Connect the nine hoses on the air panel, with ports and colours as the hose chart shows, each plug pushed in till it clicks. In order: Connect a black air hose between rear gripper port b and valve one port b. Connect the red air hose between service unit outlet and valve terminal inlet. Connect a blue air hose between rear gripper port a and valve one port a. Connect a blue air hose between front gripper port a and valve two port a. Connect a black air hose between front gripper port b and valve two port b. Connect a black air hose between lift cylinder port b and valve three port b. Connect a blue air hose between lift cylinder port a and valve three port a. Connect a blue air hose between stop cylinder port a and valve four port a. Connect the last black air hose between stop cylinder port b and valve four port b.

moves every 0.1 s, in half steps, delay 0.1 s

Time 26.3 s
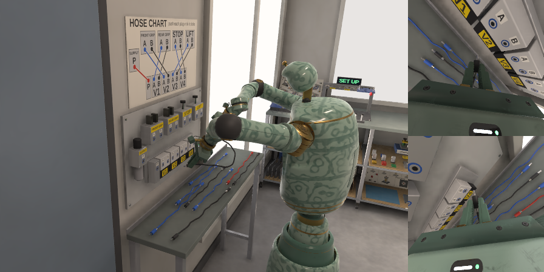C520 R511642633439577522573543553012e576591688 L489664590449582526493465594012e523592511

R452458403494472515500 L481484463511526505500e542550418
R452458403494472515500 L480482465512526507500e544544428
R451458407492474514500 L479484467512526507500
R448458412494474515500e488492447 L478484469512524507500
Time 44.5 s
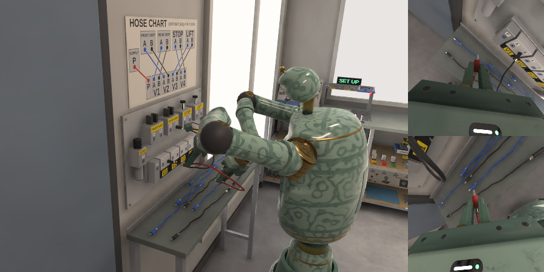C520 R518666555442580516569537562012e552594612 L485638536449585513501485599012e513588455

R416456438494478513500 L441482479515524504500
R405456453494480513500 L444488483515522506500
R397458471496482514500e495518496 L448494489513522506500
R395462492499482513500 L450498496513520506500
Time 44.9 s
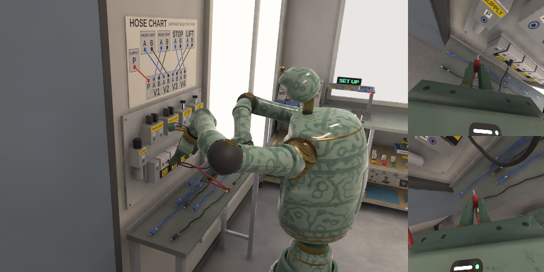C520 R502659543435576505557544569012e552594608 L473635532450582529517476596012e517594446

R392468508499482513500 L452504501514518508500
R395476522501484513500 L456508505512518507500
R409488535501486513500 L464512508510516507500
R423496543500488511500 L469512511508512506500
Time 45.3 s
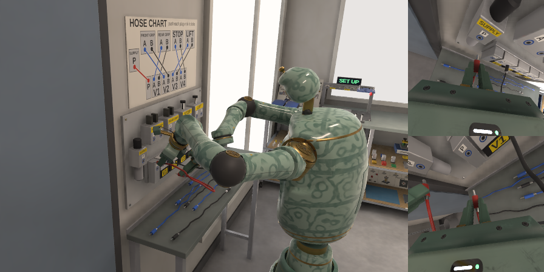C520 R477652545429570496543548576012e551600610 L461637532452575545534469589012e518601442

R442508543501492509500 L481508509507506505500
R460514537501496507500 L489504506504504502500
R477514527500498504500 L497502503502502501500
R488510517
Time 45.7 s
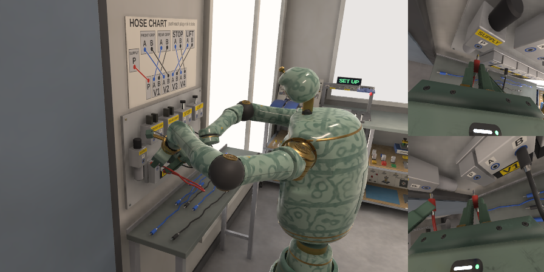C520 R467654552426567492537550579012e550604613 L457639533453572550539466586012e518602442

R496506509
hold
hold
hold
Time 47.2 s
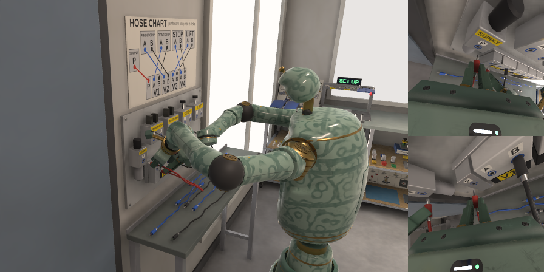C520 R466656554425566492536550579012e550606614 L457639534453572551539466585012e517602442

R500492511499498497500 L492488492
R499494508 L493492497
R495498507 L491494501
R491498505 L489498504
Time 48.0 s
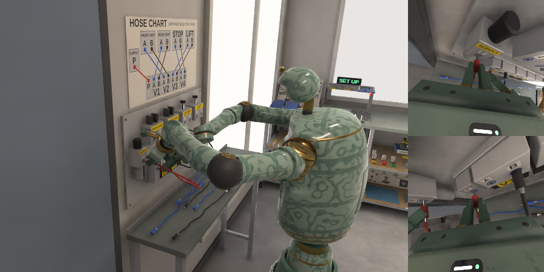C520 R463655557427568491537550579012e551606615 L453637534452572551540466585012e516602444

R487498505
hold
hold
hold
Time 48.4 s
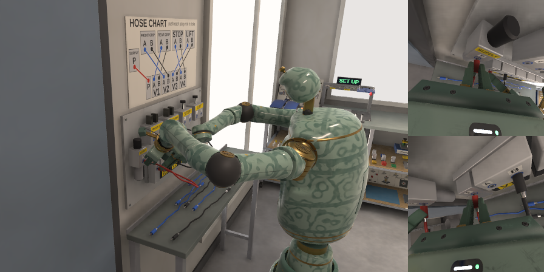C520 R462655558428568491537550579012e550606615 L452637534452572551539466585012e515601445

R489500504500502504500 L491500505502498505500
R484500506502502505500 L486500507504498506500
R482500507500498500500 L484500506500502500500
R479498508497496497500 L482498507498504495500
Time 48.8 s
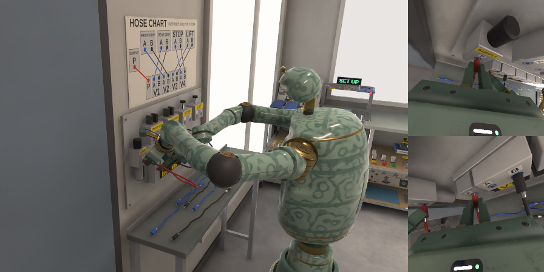C520 R461655558427568492537549579012e550607614 L451637534451571551539466585012e515602445

R476500511 L478500510
R471502512501502507500 L475502513504498506500
R466502514 L470502515
R468500513 L470502513
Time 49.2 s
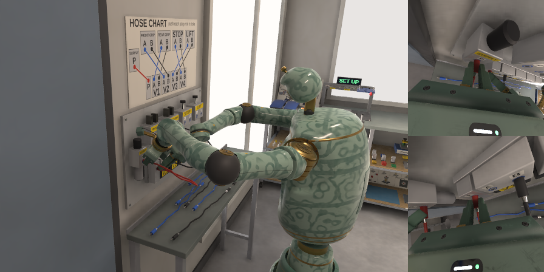C520 R460655558428569491538549578012e550607613 L450637535454573551539466585012e514601447

hold
hold
hold
hold
hold
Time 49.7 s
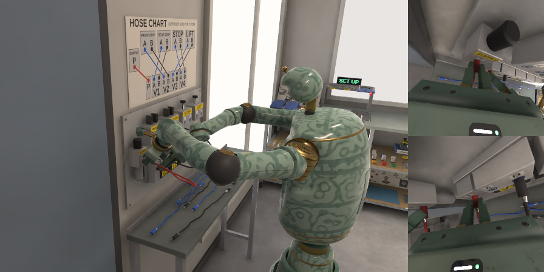C520 R460655558429570491538549579012e550608613 L450637535454573551539465585012e514601448

R470500513 L473502512
R482500507 L484500506
R493498501 L495498502
R500498500 L501498498
R503498499 L505496498
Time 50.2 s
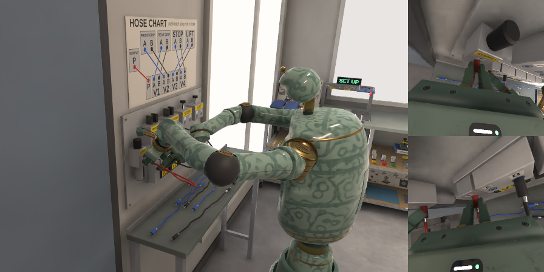C520 R460655558428569491537550578012e550607614 L450637535453572551539466585012e514601446

hold
hold
R502498501500500500512 L504496500499500502512
L503496499
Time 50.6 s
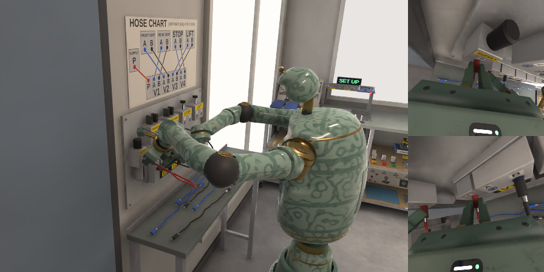C520 R460655558427568491537550578012e550606615 L450637535452571551540466585012e515602446

R502498501
hold
hold
R500498500
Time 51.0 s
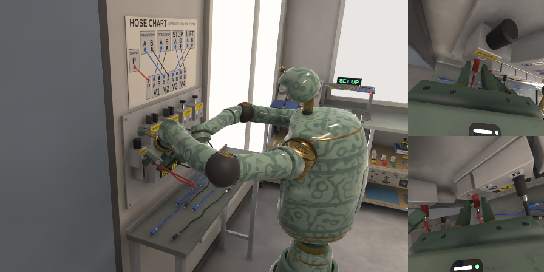C520 R460655558427568491537550578024e550606614 L450636535452571551540466585024e515601446

hold
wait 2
R511492500 L506492496
R522482501 L513486490501500498500
R536466498 L517480486
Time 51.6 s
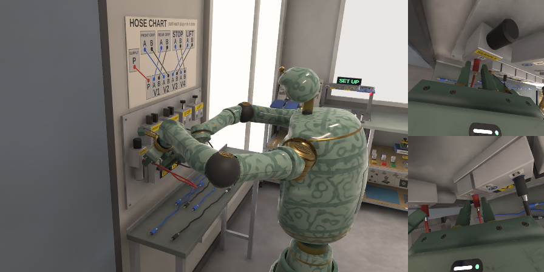C520 R461654558427568491537550578024e551606615 L451636534452571551540466585024e515601445

R547450492502500501500 L517478486
R552436485e513452516 L513484490
R552428481e513452510 L508492497
R550426485 L504494500
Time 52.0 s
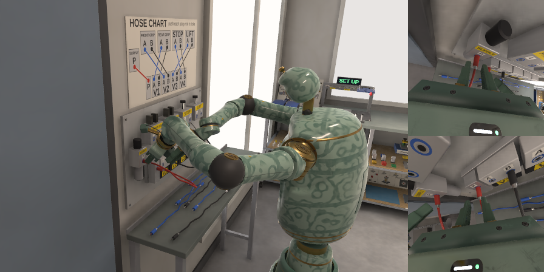C520 R470644556427567491536550579024e553598619 L454632531452571551540466585024e518601442

R548424490501504498500 L509490499500498500500
R544426510502508496500 L529476499496492498500
R537428535502514496500 L548462501493486497500
R534432563502520494500 L568456510491480496500e503464508
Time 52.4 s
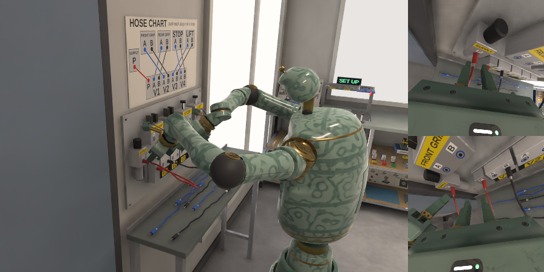C520 R480628555427568494539549578024e557586621 L457630531451572549537466586024e518600442

R533438580503524493500 L582456516490478493500e501450518
R532448588503526493500 L591464522488476493500
R531460590503528493497 L597476527487474494500
R531478590504528491500 L601488535487474494500
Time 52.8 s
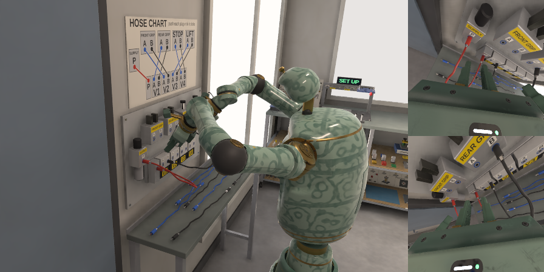C520 R486615571430571506553546571024e564575628 L473621534448577536522471593024e518591445

R530494587504528491500 L600498536487476494500
R530510587504528491500 L599508538489476495500
R529524584504528491500 L599514538489476495500
R528536582504526491500 L596522539489476495500
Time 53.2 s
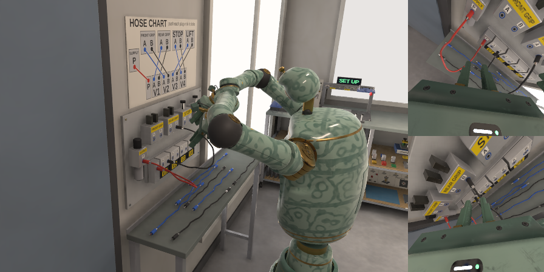C520 R493614590437575522569541559021e571570635 L494620542445581519503479598024e516577460

R527548579504526491500 L593532538489476495500
R527558579505528489500 L589544541490476498500
R527562579505528489500 L583554540492476499500
R528566577505528489500e501528529 L574562541492478499500
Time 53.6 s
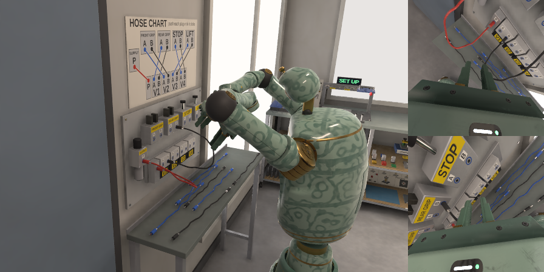C520 R499624607448578535582534545021e575572642 L514627550444583502484487598024e514567485

R527572575503528488500e499532528 L564570543492478499500
R527576575503528488500e499530523 L549578543493476501500
R527576575504528491500e498530521 L534582543495476502503
R527576573504528491500e496534520 L516584544497478503500
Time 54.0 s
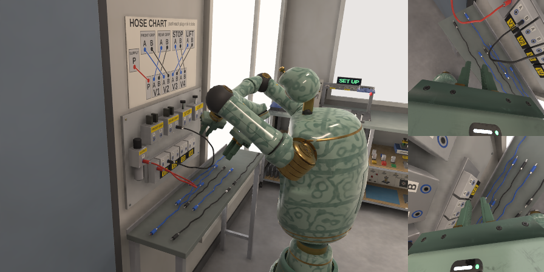C520 R505639624463581547592526528021e575578648 L528642559445582487467493594024e515570514

R528576571504528491500e496538520 L497584547497478503500
R527576568505528489500e494544519 L477582544497478503500
R526574566504528491500e492540514 L458578543498480504500
R525572563504526491500e494540513 L440574537500480504500e498532521
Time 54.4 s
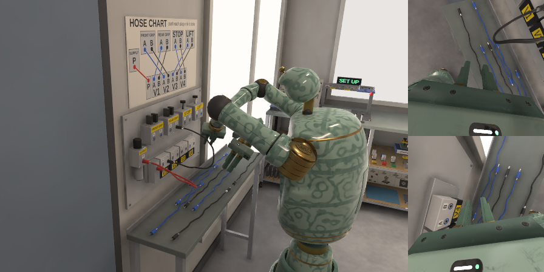C520 R511656640480581555598519508021e574586653 L527660569446580474451495587027e517583533

R526568561504524491500 L430568531500480504500e495554522
R525568559504524491500 L424562526499482506500e487566514
R522566560503524493500 L413560519500482504500
R522564555503524493500 L408556513501484503500
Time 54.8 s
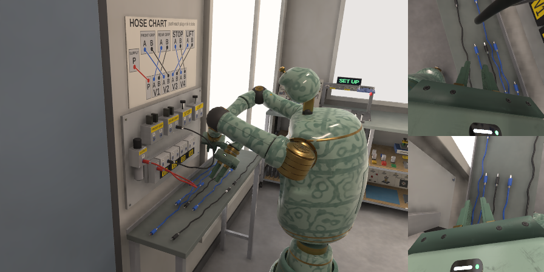C520 R517672653497580560599512489021e573595655 L513675576448578464438494578027e516596539

R524562551503522493500 L408550506503484503500
R521556548505520493500 L410546503503484503500
R518550545504518495500 L416540499503486503500
R515542537502516496500 L427534497503490503500
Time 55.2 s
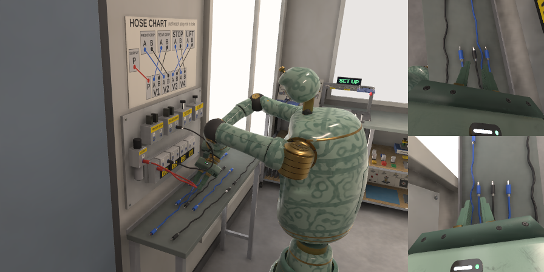C520 R521686665512578561596507473021e572605656 L494687578451577458428492569027e515607540

R511534531502514496500 L441526496503492503500
R507522520503508497500 L459516495504494502500
R506514511503504499500 L474510495
R505506504500502500500 L486504496
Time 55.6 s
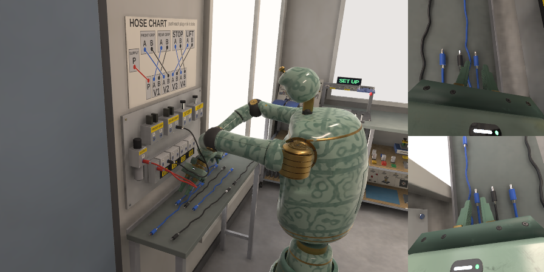C520 R524694672521577561593504463021e571611656 L482693578453577456423490564027e515614540

hold
hold
hold
hold
hold
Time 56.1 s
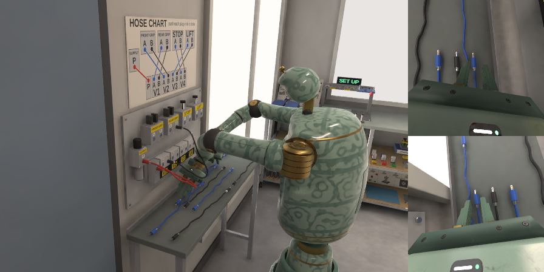C520 R524695673521577561593504463021e571612656 L480694577453577456423490564027e514615540

R501502503 L494508493499502502500
R502506505 L488518486499506502500
R504508506 L489520484498508499500
R504508506 L492516488498506499500
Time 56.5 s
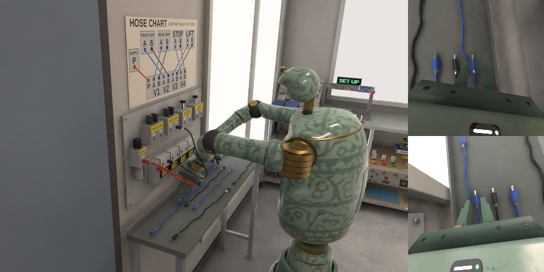C520 R525696674521577561593504462021e571613656 L478696575451576457425489566027e514616539

R504508506500498500500 L496514494
R504506506 L496512498
R502506505 L492508503
R503506503 L486502507
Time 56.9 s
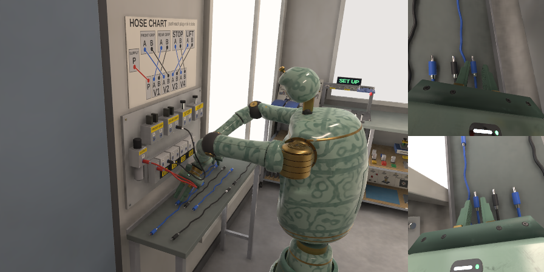C520 R525698675521577561593504463021e571614657 L477699574451576457427490567027e513618538

R502510501 L483500508
R502516501 L487500505
R500518500 L493508501
R500516500 L500516500
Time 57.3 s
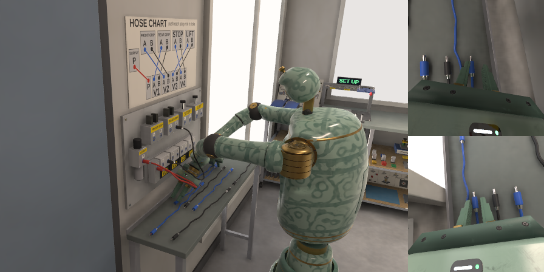C520 R526701676521577561593504463021e571616657 L474700576451576457426490567027e514620539

R501510498 L503514499
hold
hold
R500498500501500498479 L500500500502500501473
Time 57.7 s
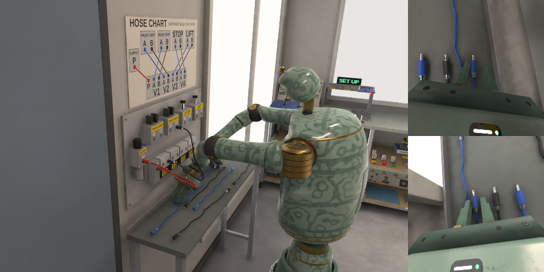C520 R526703676521577561593504463021e571617656 L474702576451576457427490567027e515622540

hold
R501500498500500500500
hold
R502500501 L501500498
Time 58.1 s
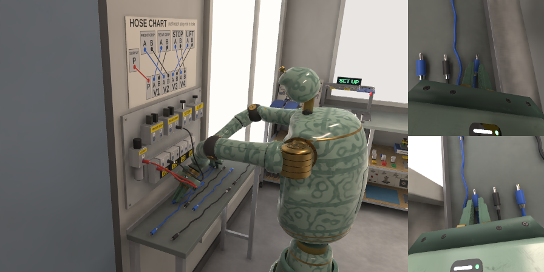C520 R525702675521576561593504463012e571617656 L474702576451576458427489567012e515622539

hold
hold
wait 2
R501490503500498500500 L512488498498502499500
R499476506501494498500 L525472498
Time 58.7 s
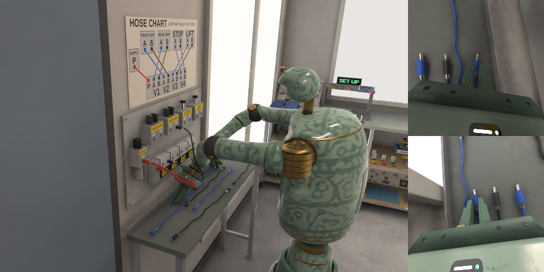C520 R525702675521576561593504463012e571617656 L474702576450576458427489567012e515622539

R499456508501488498500 L546450498496502500500e492460494
R498442506503484499500 L564436499494502499500e498446499
R496434500503480499500 L577430503494504499500
R491432492501480498500 L585430504494506498500
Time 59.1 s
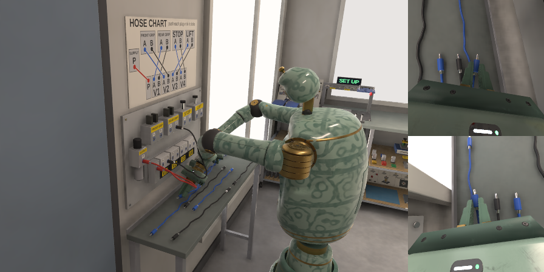C520 R525694677517576563596503471012e573611658 L483693576450575457428491569012e513613538

R486434481501480498500 L592436503495508496500
R484432471501478498500 L594442499498510495500
R482432462501476498500 L596444494499510493500
R480432455501476498500 L598446485499510491500
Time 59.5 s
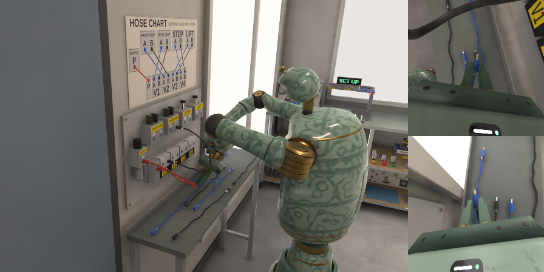C520 R521678672505575566599502490012e576597658 L504677576448576460434495575012e516596539

R479432447500476500500e503458488 L593448477502514490500e502460486
R477430442500476500500e503458484 L587444465503516488500e494460473
R473430436501474498500e498460480 L574438455505516489500
R472428429501472498500e496458474 L563432449505516489500
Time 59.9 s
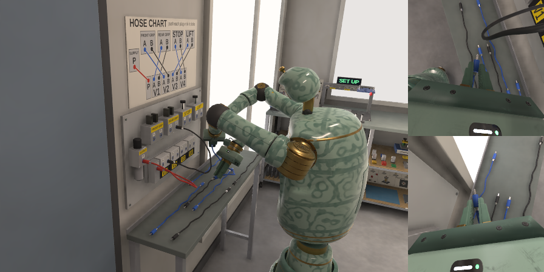C520 R516663661493575566600501508012e576587655 L524666570450580467442497582012e516587534

R473428425500472500500e497454471 L545426445507518490500
R473426421500472500500 L526418444507520490500
R471426420498472499500 L506414446508522491500
R471426420500470500500 L488410451509522493500
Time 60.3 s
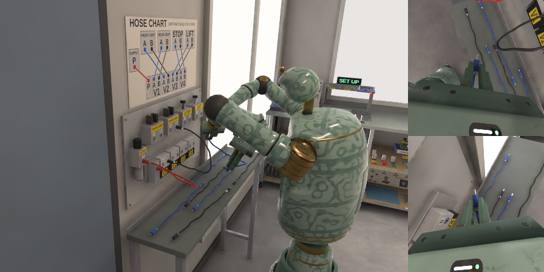C520 R510649646482575563596501527012e575580650 L531651560452585478453496588012e514578522

R471426420500470500500 L472412460511524496500
R471426420500470500500 L459414465513526499500
R471426420500470500500 L443420471514526502500
R472428418500470500500 L432430475515528504500
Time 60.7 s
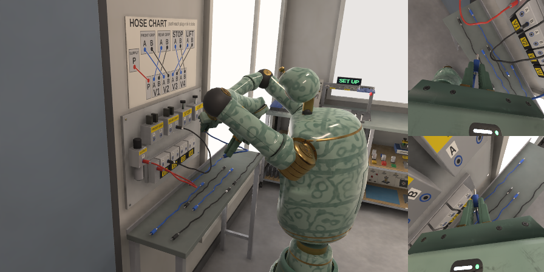C520 R504633629468575558588501548012e575571641 L526632551452588495470489595012e513568496

R472432418499470502500 L423438482519530506500
R471438420499470502500 L414448487520530509500
R469450419500470500500 L411464490521530511500
R469462421500472500500 L409478494521530511500
